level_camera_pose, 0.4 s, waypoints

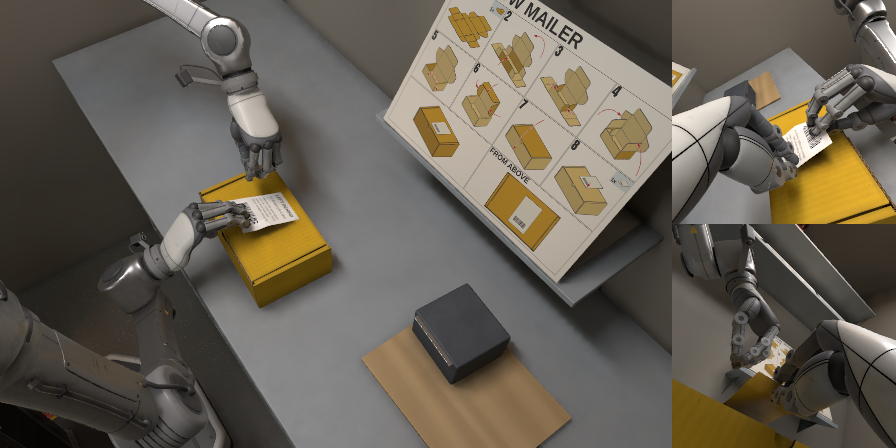R -187 854 639, 86 26 44, 26 -96 7, 0, tips 17 43 134, 26 54 135, 6 56 135, -11 53 130. L -167 827 717, -11 99 -13, -59 4 80, 0, tips 18 -45 133, 25 -55 135, 7 -55 135, -11 -55 131. Base. Camera 1772, -1 81 58, 100 2 0
R453714410586526544526404507000t500500500i500500500m500500500r500500500 L458707429489599487441504580000t500500500i500500500m500500500r500500500 B500500500

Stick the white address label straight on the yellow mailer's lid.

R452717409586527544526404508000t498514495i498492496m499494497r500499500 L464713418490599488441504580000t500497499i499502499
